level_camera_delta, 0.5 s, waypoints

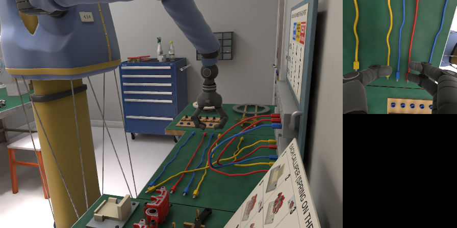R 154 441 1211, -1 100 1, -96 -1 28, 35, tips 0 -30 159, 15 28 160, -15 28 160. Base. Camera 499, -1 29 96, 100 5 0

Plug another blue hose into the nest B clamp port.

R505536505503503498484t500508500i500490500m500491500 B500500500
